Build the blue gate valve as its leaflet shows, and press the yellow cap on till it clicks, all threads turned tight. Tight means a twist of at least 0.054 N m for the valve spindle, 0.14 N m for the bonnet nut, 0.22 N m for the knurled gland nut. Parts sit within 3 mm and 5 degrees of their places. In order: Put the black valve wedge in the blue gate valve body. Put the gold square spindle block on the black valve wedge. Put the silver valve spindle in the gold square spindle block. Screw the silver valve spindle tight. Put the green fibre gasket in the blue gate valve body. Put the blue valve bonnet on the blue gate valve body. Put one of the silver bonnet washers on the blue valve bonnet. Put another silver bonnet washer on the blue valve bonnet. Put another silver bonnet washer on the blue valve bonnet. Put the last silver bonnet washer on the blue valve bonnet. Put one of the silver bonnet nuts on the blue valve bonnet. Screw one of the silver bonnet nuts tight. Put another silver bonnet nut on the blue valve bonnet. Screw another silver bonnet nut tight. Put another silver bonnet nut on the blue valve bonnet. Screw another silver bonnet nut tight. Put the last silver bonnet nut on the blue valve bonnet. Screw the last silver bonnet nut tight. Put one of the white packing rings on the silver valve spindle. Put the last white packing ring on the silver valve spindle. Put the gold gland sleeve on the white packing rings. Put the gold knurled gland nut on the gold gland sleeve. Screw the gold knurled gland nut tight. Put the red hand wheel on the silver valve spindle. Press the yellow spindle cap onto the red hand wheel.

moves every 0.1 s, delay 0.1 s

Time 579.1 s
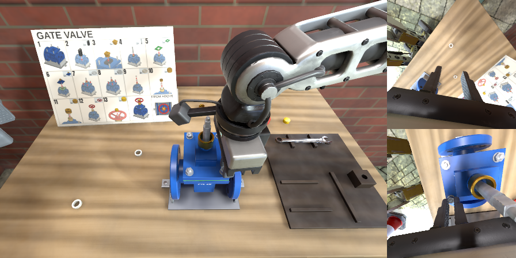C549 R518583295500600500493500600012e588514300 L431555295500600500449500586043e377511249 E500549

R499500498500554500500
R499500498500556500500
R498500498500557500500e497492499
R498500498500557500500
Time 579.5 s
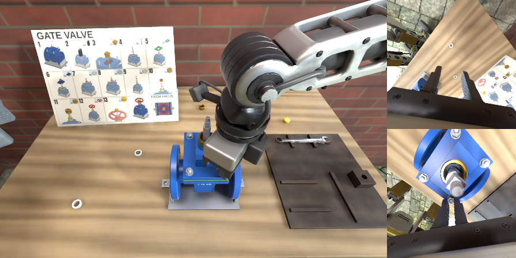C549 R518583294500600500558500582012e588512299 L431555295500600500449500586043e377511249 E500549

R498500499500557500500
R497500499500556500500
R497500500500556500500
R497500500500553500500e495490499
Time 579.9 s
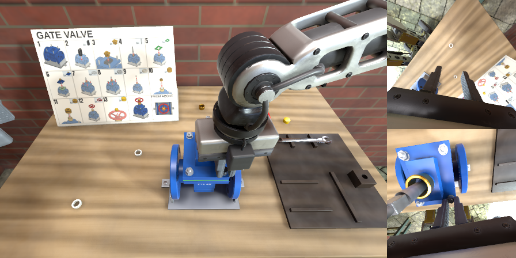C549 R517583294500600500599500511012e586509299 L431555295500600500449500586043e377511249 E500549

R498500500500533500500
R499500500500508500510
R500500500500479500508
R502500500500456500500
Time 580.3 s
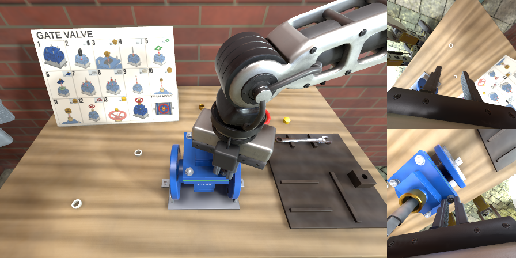C549 R516583294500600500593500464014e585506299 L431555295500600500449500586043e376511249 E500549

R503500500500445500500
R503500500500444500500
R503500501500444500500e504505500
R502500501500443500500
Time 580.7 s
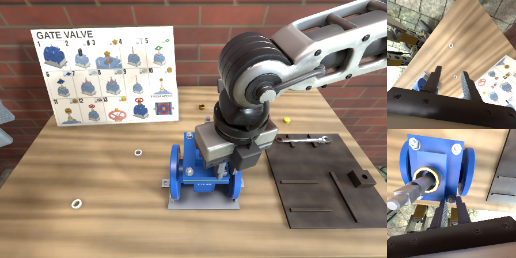C549 R517583294500600500590500544020e587510299 L431555295500600500449500586043e377511249 E500549

R502500502500443500500
R501500502500444500500
R501500503500444500500e502504500
R501501503500447500487
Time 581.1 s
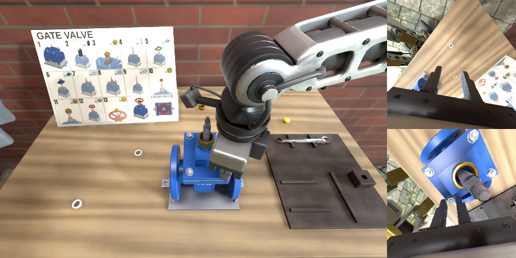C549 R518583295500600500527500596020e588513299 L431555295500600500449500586043e376511249 E500549

R500500502500467500500
R500500500500488500500
hold
R500500500500504500500
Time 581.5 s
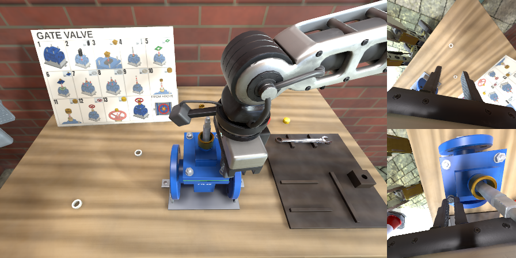C549 R518583295500600500487500599012e588514300 L431555295500600500449500586043e377511249 E500549

R499500499500523500500
R499500498500544500500
R499500498500554500500e498492499
R498500498500556500500
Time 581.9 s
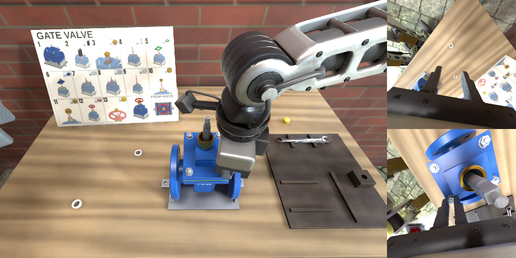C549 R518583295500600500530500595012e588513299 L431555295500600500449500586043e376511249 E500549

R498500498500557500500
R498500499500557500500
R497500499500556500500e495491499
R497500500500556500500
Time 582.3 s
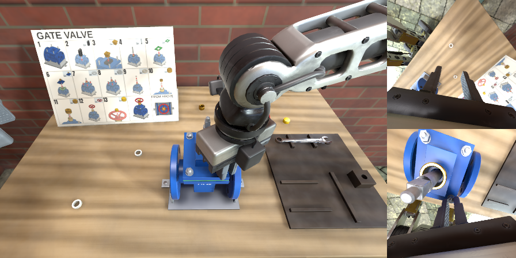C549 R517583294500600500591500541012e587511299 L431555295500600500449500586043e377511249 E500549

R497500500500557500500
R497500501500553500500
R498500501500533500500
R499500501500508500510
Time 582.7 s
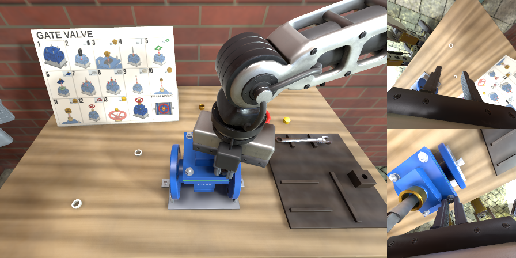C549 R516583294500600500594500466012e585507299 L431554295500600500449500586043e377511249 E500549

R501500500500479500508
R502500499500456500500
R503500500500445500500e504504500
R503500501500444500500
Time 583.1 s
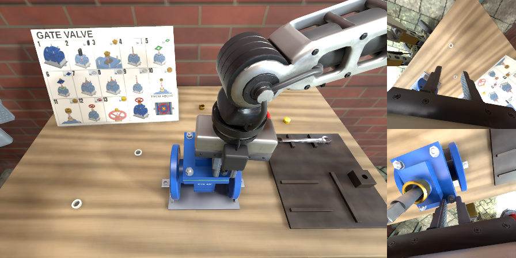C549 R516583294500600500600500504020e586508299 L431555295500600500449500586043e377511249 E500549

R502500501500444500500
R502500501500443500500
R502500501500443500500
R502500502500444500500e503504500
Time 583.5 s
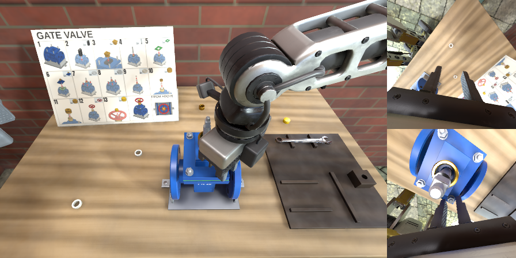C549 R517583294500600500564500577020e587511299 L431555295500600500449500586043e377511249 E500549

R501500503500444500500
R500500503500447500487
R500500501500466500500
hold
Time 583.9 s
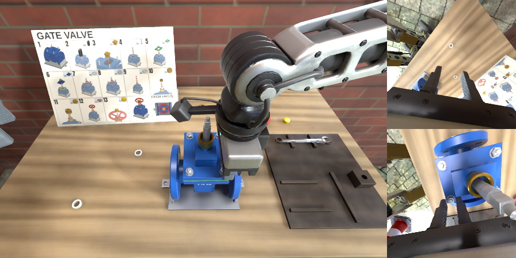C549 R518583295500600500498500600020e588514300 L431555295500600500449500586043e377511249 E500549

R500500501
hold
hold
R500500499500523500500e500495499
R500500498500547500500
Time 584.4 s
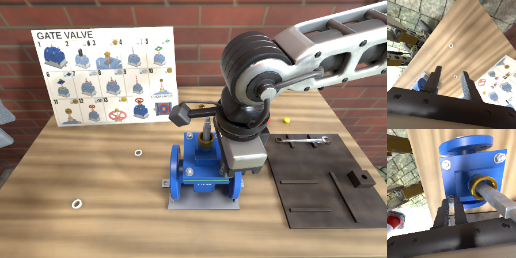C549 R518583295500600500491500600012e588514300 L431555295500600500449500586043e377511249 E500549

R499500498500556500500
R499500498500556500500
R498500498500556500500e496491499
R498500499500556500500
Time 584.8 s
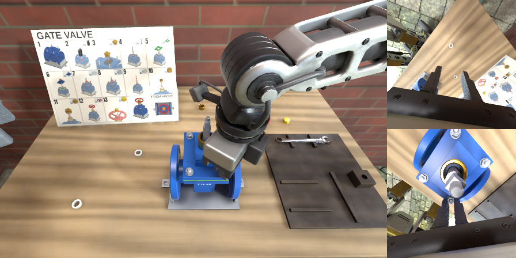C549 R518583294500600500558500581012e588512299 L431555295500600500449500586043e376511249 E500549

R498500499500557500500
R497500499500557500500
R497500500500556500500
R497500500500552500500e494490499
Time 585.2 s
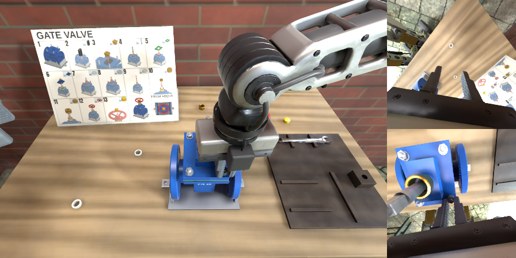C549 R516583294500600500600500501012e586509299 L431555295500600500449500586043e376511249 E500549

R498500500500533500500
R499500500500509500510
R500500500500479500508
R502500500500456500500
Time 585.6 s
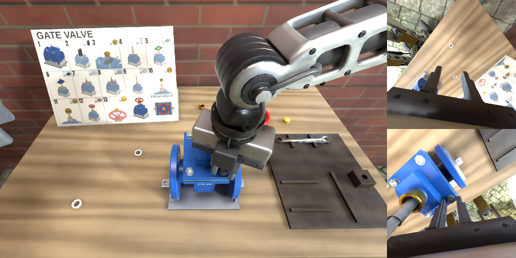C549 R516583294500600500593500463022e585506299 L431555295500600500449500586043e377511249 E500549

R503500500500445500500
R503500500500443500500
R503501501500444500500
R502500501500444500500e503504500
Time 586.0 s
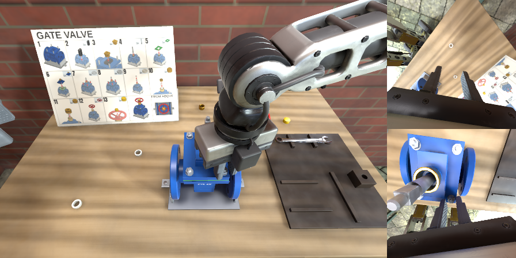C549 R517583294500600500589500545020e587510299 L431555295500600500449500586043e377511249 E500549

R502500502500443500500
R501500502500443500500
R501500503500444500500
R501500503500448500487e502503500
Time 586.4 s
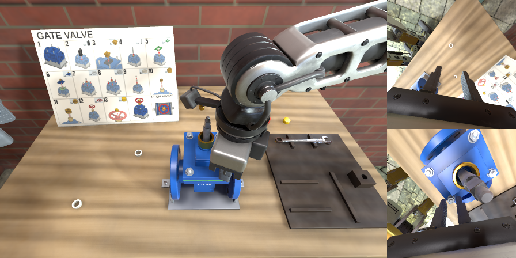C549 R518583295500600500527500596020e588513299 L431555295500600500449500586043e377511249 E500549

R500500502500467500500
R500500501
R500500501500498500500
R500500500500503500500
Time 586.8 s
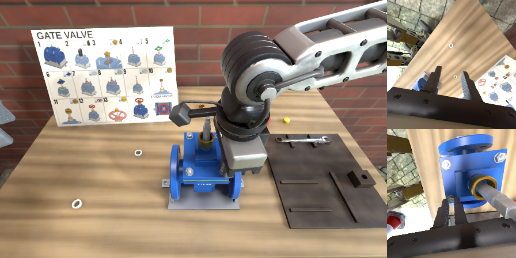C549 R518583295500600500487500599012e588514300 L431555295500600500449500586043e377511249 E500549

R500500499500523500500
R500500498500545500500
R499500498501555500500
R499500498500556500500e497492499
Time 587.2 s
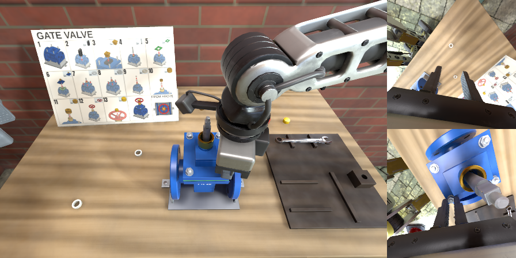C549 R518583295500600500520500598012e588513299 L431555295500600500449500586043e377511249 E500549

R498500498500556500500
R498500499500556500500
R497500499500556500500
R497500500500557500500e495493500
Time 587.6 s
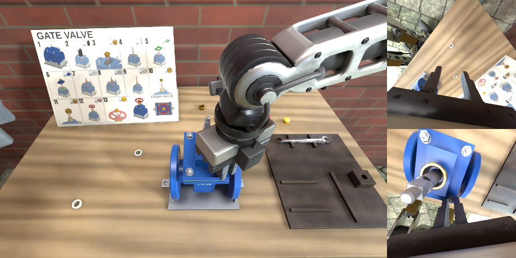C549 R517583294500600500591500542012e587511299 L431555295500600500449500586043e377511249 E500549

R497500500500557500500
R497500501500553500500
R498500501500533500500
R499500500500508500510
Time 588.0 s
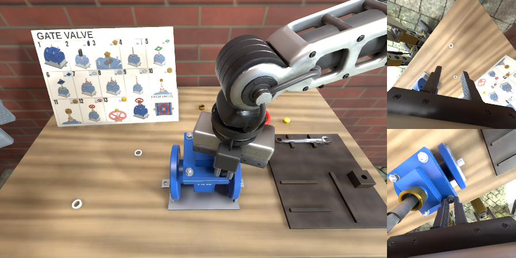C549 R516584294500600500594500466012e585508299 L431555295500600500449500586043e376511249 E500549

R501500500500479500508e500500499
R502500500500456500500
R503500500500445500500
R503500500500443500500
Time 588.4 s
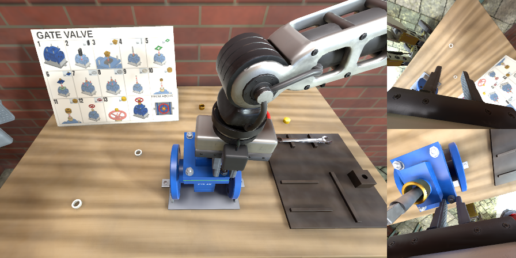C549 R516583294500600500600500494020e586508299 L431555295500600500449500586043e377511249 E500549

R502500501500444500500e503504500
R502500501500444500500
R502500502500444500500
R502501502500443500500
